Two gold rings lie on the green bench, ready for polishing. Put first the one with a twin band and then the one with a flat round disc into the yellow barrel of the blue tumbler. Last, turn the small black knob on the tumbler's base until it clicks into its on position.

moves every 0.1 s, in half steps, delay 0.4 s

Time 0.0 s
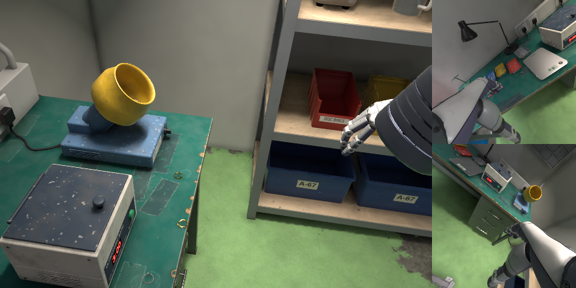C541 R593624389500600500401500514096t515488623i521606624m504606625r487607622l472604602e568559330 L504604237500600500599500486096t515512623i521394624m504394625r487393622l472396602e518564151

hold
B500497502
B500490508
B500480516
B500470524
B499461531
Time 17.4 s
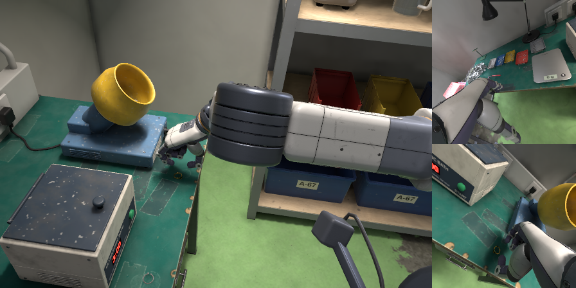C541 R491660409500600500401500513017t517524606i517570608m507543574r490540566l479539559e518571340 L518604266500600500592500538096t515512623i521394624m504394625r487393622l472396602e574564198

R500522502
R500514500
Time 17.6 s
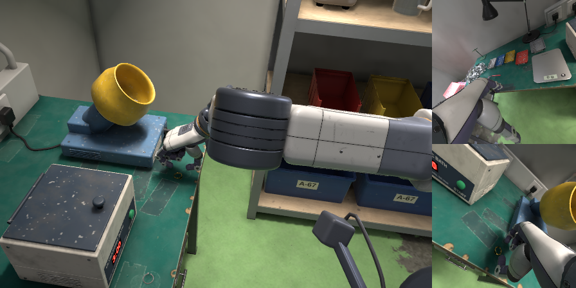C541 R490663408500600500401500514017t517524606i517570608m507543574r490540566l479539559e517573340 L518604266500600500592500538096t515512623i521394624m504394625r487393622l472396602e574564198

hold
R500504500
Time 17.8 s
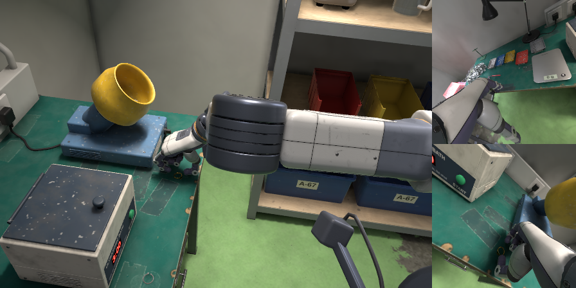C541 R489667409500600500401500514017t517524606i517570608m507543574r490540566l479539559e517576340 L518604266500600500592500538096t515512623i521394624m504394625r487393622l472396602e574564198

Rt501505500i501495500
hold
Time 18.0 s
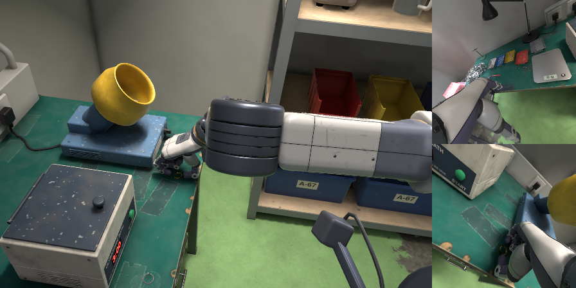C541 R489669409500600500401500515017t517524606i517570608m507543574r490540566l479539559e517578341 L518604266500600500592500538096t515512623i521394624m504394625r487393622l472396602e574564198

hold
Ri500495501
hold
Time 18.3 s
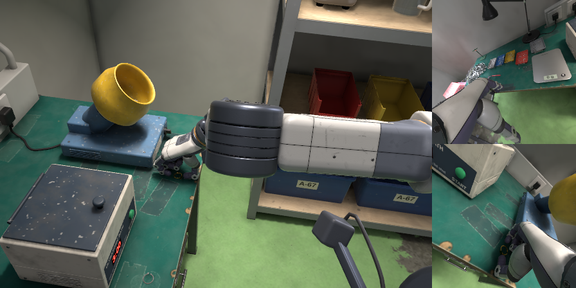C541 R489670409500600500401500515017t517524606i517569607m507543574r490540566l479539559e516578341 L518604266500600500592500538096t515512623i521394624m504394625r487393622l472396602e574564198

Rt500502500i500495500
Rt500503500i501495500
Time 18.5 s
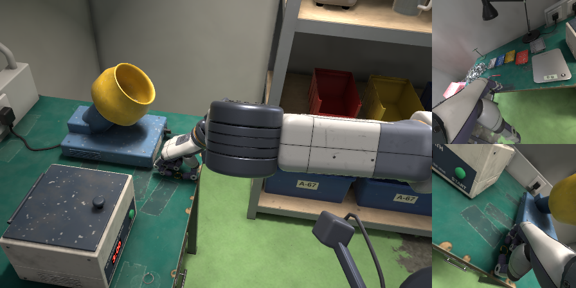C541 R489670409500600500401500515013t517527606i518566607m507543574r490540566l479539559e516578341 L518604266500600500592500538096t515512623i521394624m504394625r487393622l472396602e574564198

Rt500500499i500499500
Rt500501499i500498499m500500499r500500499
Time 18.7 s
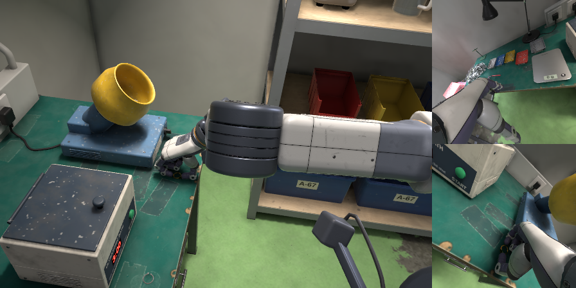C541 R489670409500600500401500515010t518529606i518564607m507543574r490540566l479539559e516578341 L518604266500600500592500538096t515512623i521394624m504394625r487393622l472396602e574564198

Rt500502498i500496498m500500497r500500497l500500498
R502502500l501500497
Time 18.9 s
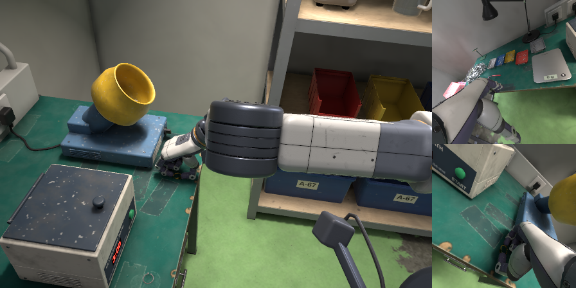C541 R489670409500600500401500515009t518529607i518562608m507543574r490540566l479539559e516578341 L518604266500600500592500538096t515512623i521394624m504394625r487393622l472396602e574564198

R502494500t500503499m500500497r500500497
R500486500i501495498m500500497r500500497l501501497
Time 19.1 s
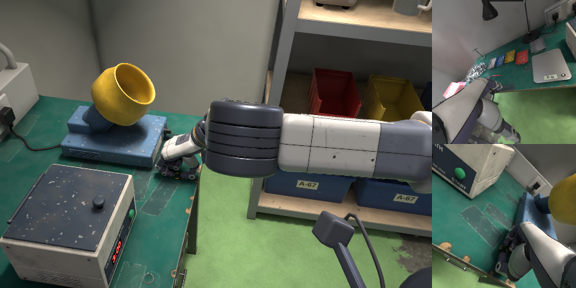C541 R489670409500600500401500515008t518530607i518562608m507543574r490540566l479539559e516578341 L518604266500600500592500538096t515512623i521394624m504394625r487393622l472396602e574564198

R500476500m500500497r500500497
R500468500m500500497r500500497l500500498
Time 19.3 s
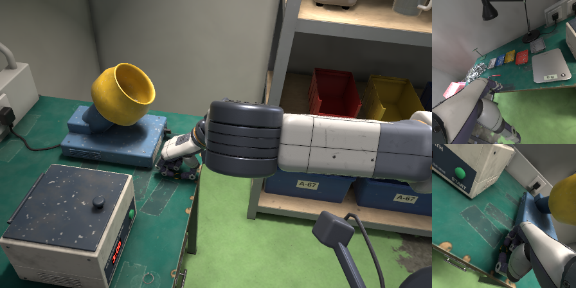C541 R489670409500600500401500515008t518530606i518562607m507543573r490540565l479539559e516578341 L518604266500600500592500538096t515512623i521394624m504394625r487393622l472396602e574564198

R500458500m500500497r500500497l500501498
R500454500
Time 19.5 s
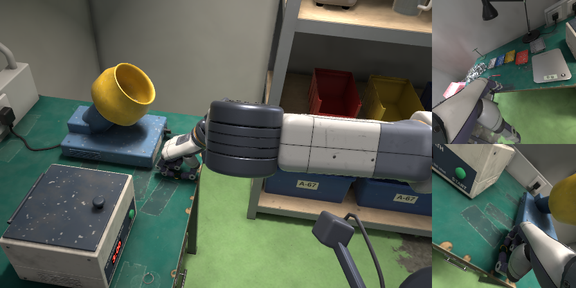C541 R489670409500600500401500515007t518530606i518562608m507543571r490540563l479539557e517578341 L518604266500600500592500538096t515512623i521394624m504394625r487393622l472396602e574564198

R500468500
R500488500m500501498r500501499l500501499
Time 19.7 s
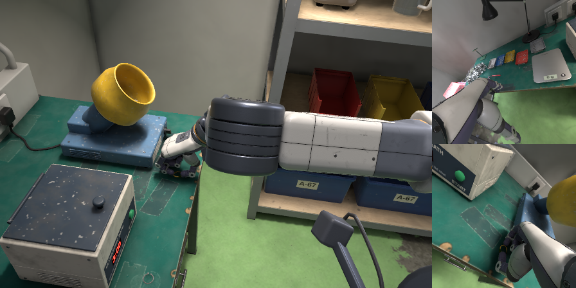C541 R489667409500600501401500514007t518531606i518562608m507543569r490540562l479539555e517576341 L518604266500600500592500538096t515512623i521394624m504394625r487393622l472396602e574564198

hold
hold
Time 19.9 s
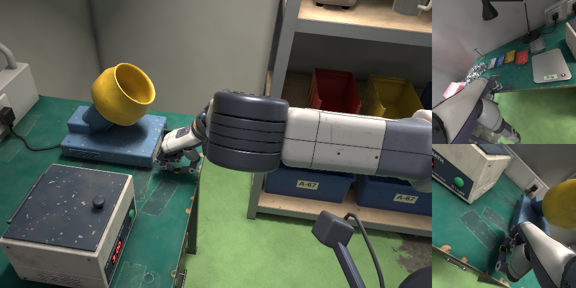C541 R489663409500600501401500515007t518531606i518562608m507543567r490540560l479539554e517573340 L518604266500600500592500538096t515512623i521394624m504394625r487393622l472396602e574564198

Rr500501499
hold
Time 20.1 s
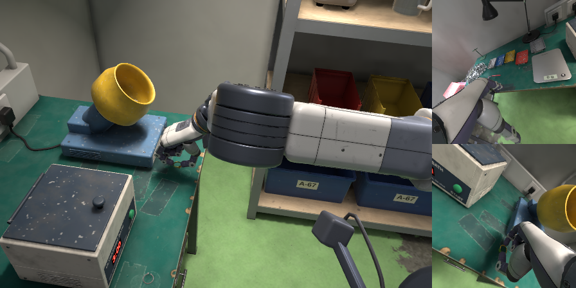C541 R489659409500600501401500515007t518531606i518562608m507543566r490540559l479540553e518570339 L518604266500600500592500538096t515512623i521394624m504394625r487393622l472396602e574564198

hold
hold
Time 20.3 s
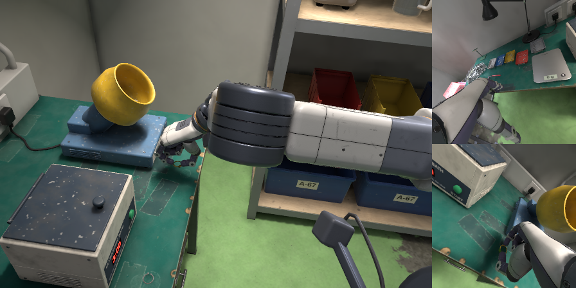C541 R489659409500600501401500515008t518531606i518562608m507544565r490541558l479541552e518570339 L518604266500600500592500538096t515512623i521394624m504394625r487393622l472396602e574564198

hold
hold
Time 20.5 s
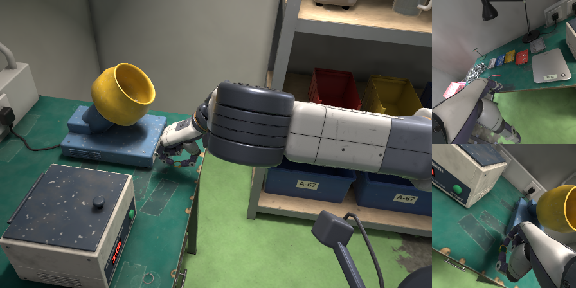C541 R489659409500600500401500515008t518531606i518562608m507544564r490541558l479541552e518570339 L518604266500600500592500538096t515512623i521394624m504394625r487393622l472396602e574564198

hold
hold
hold
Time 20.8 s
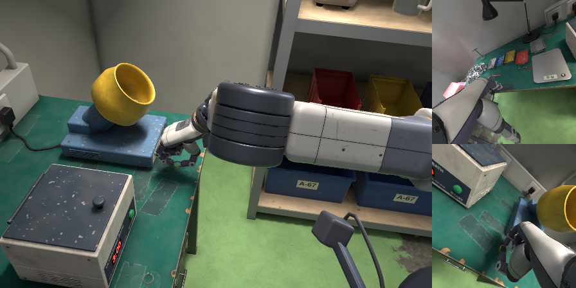C541 R489659409500600500401500514008t518531606i518562608m507544564r490541558l479541552e518570339 L518604266500600500592500538096t515512623i521394624m504394625r487393622l472396602e574564198

R500496502
R502482508
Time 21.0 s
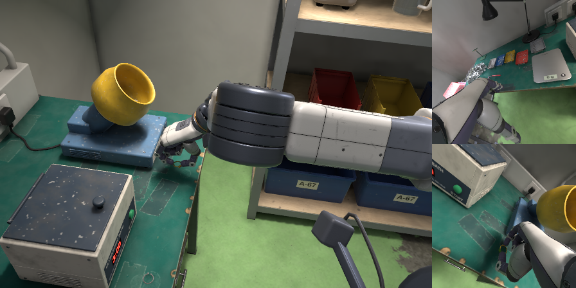C541 R489659409500600500401500515008t518531606i518562608m507544564r490541558l479541552e518570339 L518604266500600500592500538096t515512623i521394624m504394625r487393622l472396602e574564198

R503464516
R506442527
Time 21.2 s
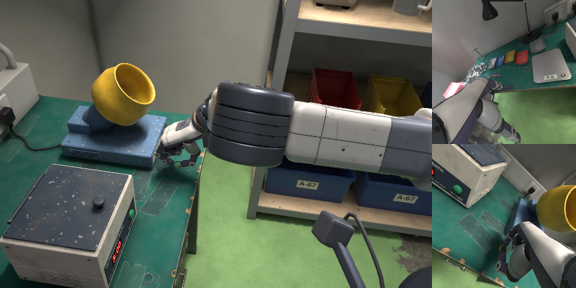C541 R489659409500600500401500515008t518531606i518562608m507544564r490541558l479541552e518570339 L518604266500600500592500538096t515512623i521394624m504394625r487393622l472396602e574564198

R506426536
R507414541
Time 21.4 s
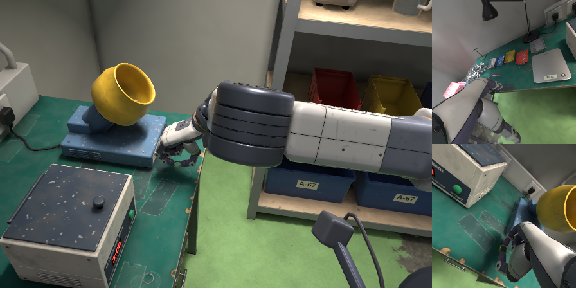C541 R489659409500600500401500514008t518531606i518562608m507544564r490541558l479541552e518570339 L518604266500600500592500538096t515512623i521394624m504394625r487393622l472396602e574564198

R508408543
R502404545
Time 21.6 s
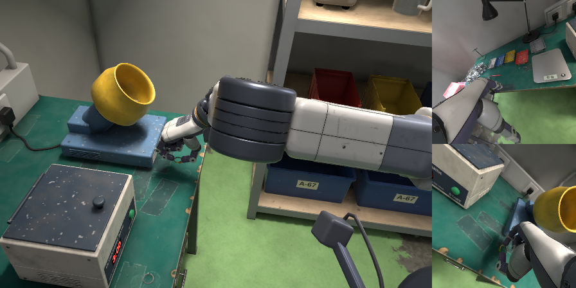C541 R489655410500600501401500515008t518531606i518562608m507544564r490541558l479541552e518568340 L518604266500600500592500538096t515512623i521394624m504394625r487393622l472396602e574564198

R492408547
R470422548
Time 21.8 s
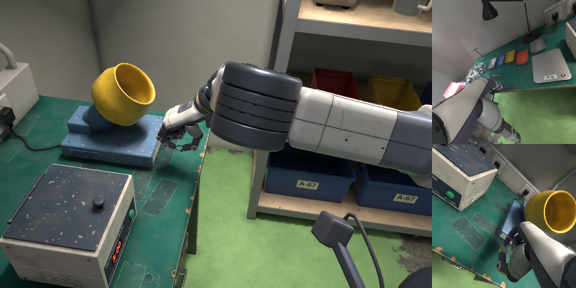C541 R490648414500600501401500515008t518531606i518562608m507544564r490541558l479541552e519564342 L518604266500600500592500538096t515512623i521394624m504394625r487393622l472396602e574564198

R447442547
R431470538
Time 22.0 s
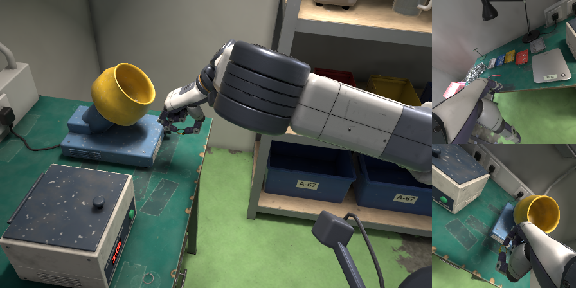C541 R491638419500600501401500514008t518531606i518562608m507544564r490541558l479541552e520559344 L518604266500600500592500538096t515512623i521394624m504394625r487393622l472396602e574564198

R426498528
R432520519
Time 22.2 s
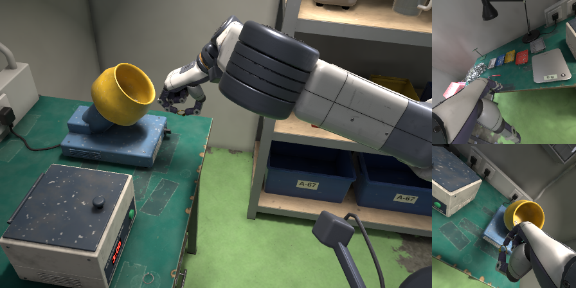C541 R490628424500600500401500514008t518531606i518562608m507544564r490541558l479541552e522555347 L518604266500600500592500538096t515512623i521394624m504394625r487393622l472396602e574564198

R445532512
R461532507
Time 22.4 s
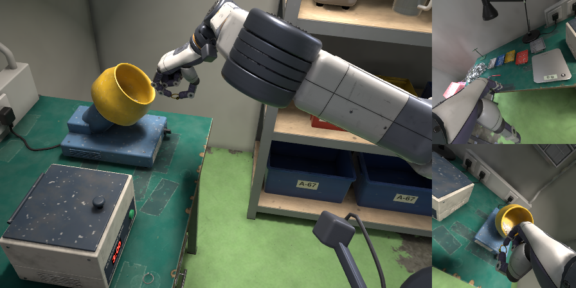C541 R485621429500600500401500514008t518531606i518562608m507544564r490541558l479541552e522554351 L518604266500600500592500538096t515512623i521394624m504394625r487393622l472396602e574564198

R472526504t499501499i501496498r500501500
R486514503i500499500
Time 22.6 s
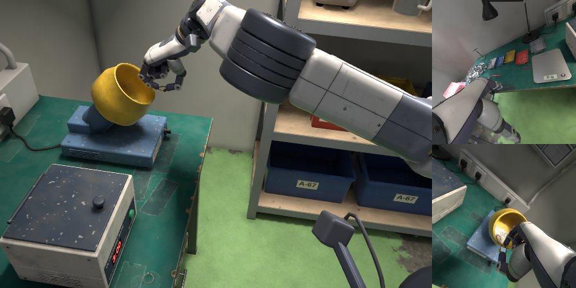C541 R477620432501600500401500514008t518531606i518562608m507544564r490541558l479541552e522556355 L518604266500600500592500538096t515512623i521394624m504394625r487393622l472396602e574564198

Rt500499500i500501500r500499500
Rt500496500i499503500r500499500
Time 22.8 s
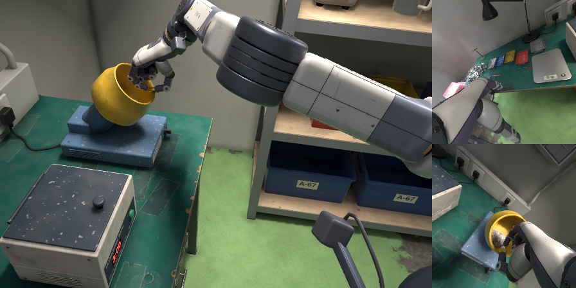C541 R471623433501600500401501514008t518531606i518562608m507544564r490541558l479541552e521560358 L518604266500600500592500538096t515512623i521394624m504394625r487393622l472396602e574564198

Rt500494500i499505499
R500500498t499494501i499507500m500499504r500500503l500499503
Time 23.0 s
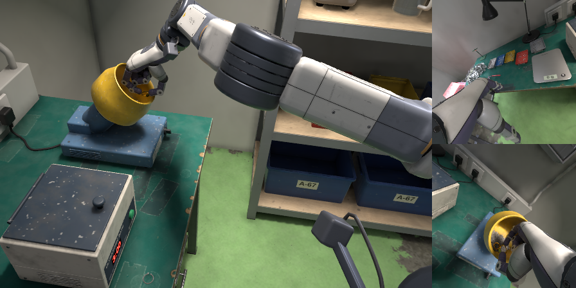C541 R468626434501600500401500514008t518531606i518562608m507544564r490542558l479541552e520562359 L518604266500600500592500538096t515512623i521394624m504394625r487393622l472396602e574564198

Rt499497500m500500506r500499504l500499504
Rm500500506l500499503
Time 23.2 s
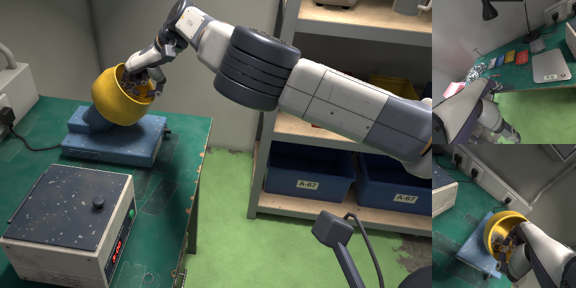C541 R467627434500600500401500515008t518531606i518562608m507544564r490542558l479541552e520563360 L518604266500600500592500538096t515512623i521394624m504394625r487393622l472396602e574564198

Rm500500506r500498503
Rr500500502l500500502
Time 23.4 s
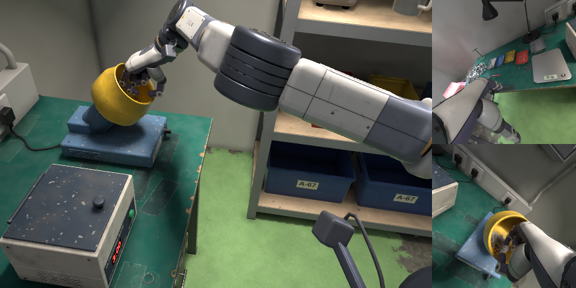C541 R467627434500600500401500515012t518527606i517565608m507544564r490541558l479541552e520563360 L518604266500600500592500538096t515512623i521394624m504394625r487393622l472396602e574564198

Rr500500502
Rr500500502
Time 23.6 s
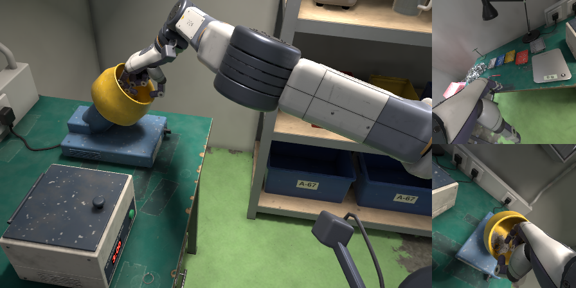C541 R467627434500600500401500515017t517524607i517569608m507544568r490541560l478540555e520563360 L518604266500600500592500538096t515512623i521394624m504394625r487393622l472396602e574564198

Rl500500502
Rr499501502l501499502
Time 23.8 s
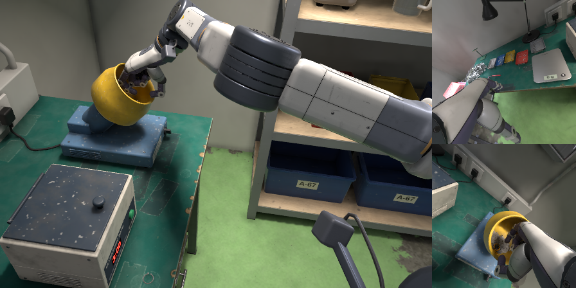C541 R467627434500600500401500515018t517524606i517570608m507544571r491540562l478540556e520563360 L518604266500600500592500538096t515512623i521394624m504394625r487393622l472396602e574564198

hold
Rm500500501r500501501
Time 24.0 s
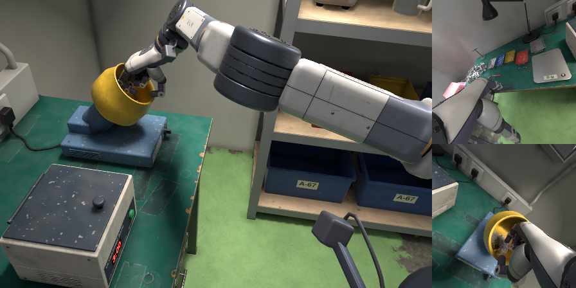C541 R467627434500600500401500515018t517524606i517570608m507543573r491540563l478540557e520563360 L518604266500600500592500538096t515512623i521394624m504394625r487393622l472396602e574564198

hold
hold
hold
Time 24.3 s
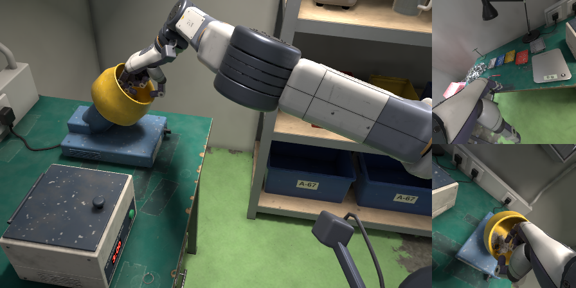C541 R467627434500600500401500515018t517524606i517570608m507544574r490539565l478540559e520563360 L518604266500600500592500538096t515512623i521394624m504394625r487393622l472396602e574564198

hold
hold
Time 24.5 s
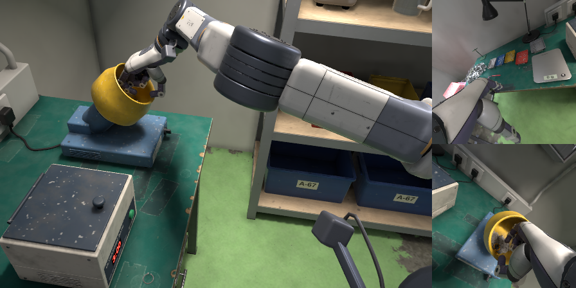C541 R467627434500600500401500515018t517524606i517570608m507543574r490540566l479539559e520563360 L518604266500600500592500538096t515512623i521394624m504394625r487393622l472396602e574564198

hold
hold
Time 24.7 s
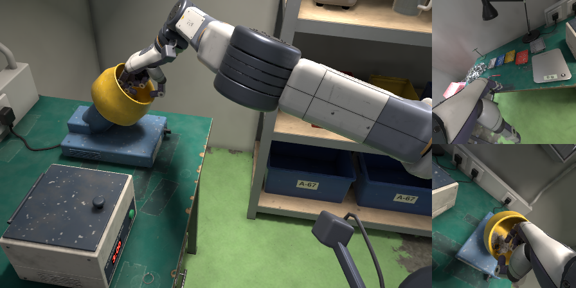C541 R467627434500600500401500515018t517524606i517570608m507543574r490540566l479539559e520563360 L518604266500600500592500538096t515512623i521394624m504394625r487393622l472396602e574564198

hold
hold
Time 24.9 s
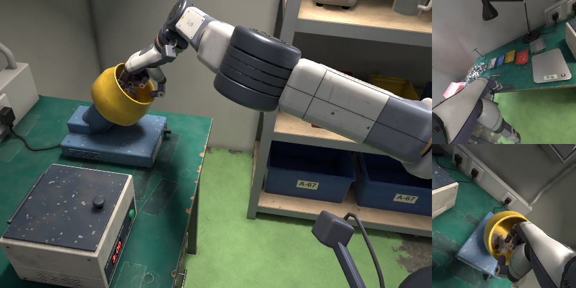C541 R467627434500600500401500515018t517524606i517570608m507543574r490540566l479539559e520563360 L518604266500600500592500538096t515512623i521394624m504394625r487393622l472396602e574564198

hold
hold
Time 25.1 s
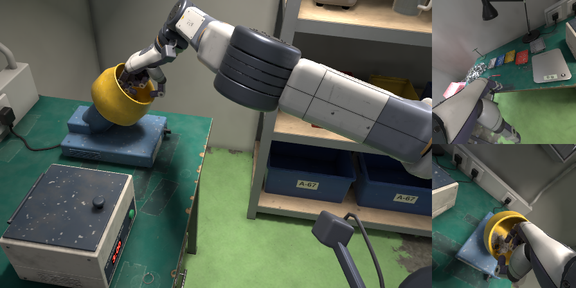C541 R467627434500600500401500515018t517524606i517570608m507543574r490540566l479539559e520563360 L518604266500600500592500538096t515512623i521394624m504394625r487393622l472396602e574564198

R518484498
R536470496498502502500
R553470497499512506500
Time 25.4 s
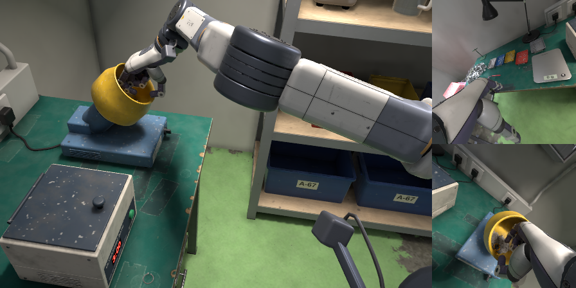C541 R467627434500600500401500515018t517524606i517570608m507543574r490540566l479539559e520563360 L518604266500600500592500538096t515512623i521394624m504394625r487393622l472396602e574564198

R564480500498522509500
R561494505498530511500
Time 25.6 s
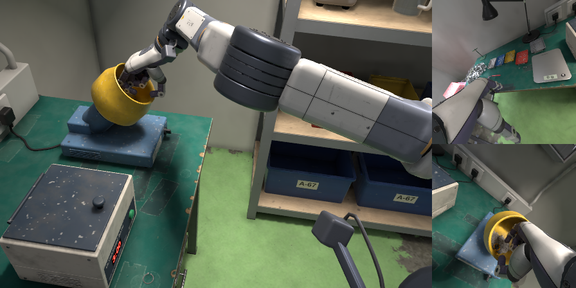C541 R467627434500600500401500514018t517524606i517570608m507543574r490540566l479539559e520563360 L518604266500600500592500538096t515512623i521394624m504394625r487393622l472396602e574564198

R553506509497534513500e500490473
R549514508497536513500
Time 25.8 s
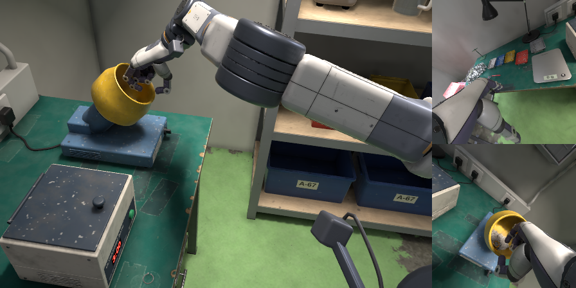C541 R472623433499600500401499516018t517524606i517570608m507543574r490540566l479539559e521560358 L518604266500600500592500538096t515512623i521394624m504394625r487393622l472396602e574564198

R549516508497536513500
R544516507497534513500
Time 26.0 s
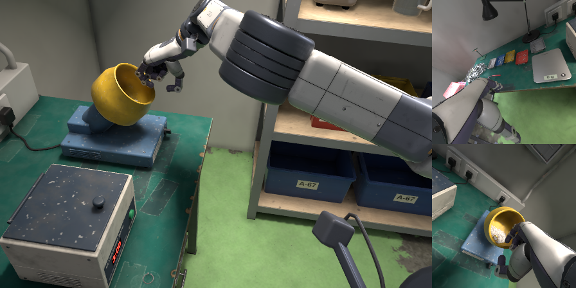C541 R479621433495600500403495526018t517524606i517570608m507543574r490540566l479539559e522556355 L518604266500600500592500538096t515512623i521394624m504394625r487393622l472396602e574564198

R539518508499534515500t501504500i501495500
R530522508499536515500t500502500i500497499m500500499
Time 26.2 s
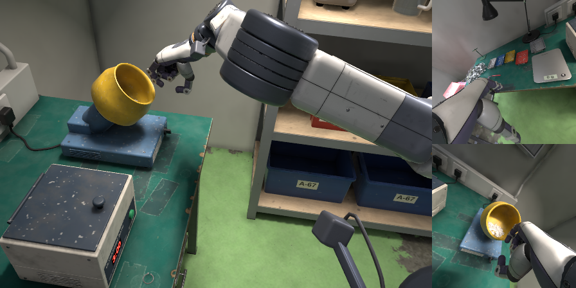C541 R484622434489599500408490538018t517524606i517570608m507543574r490540566l479539559e522555352 L518604266500600500592500538096t515512623i521394624m504394625r487393622l472396602e574564198

R522528507497536513500t500504500i500496500m499500500
R514532509497536513500t500501499i500498499m500500499
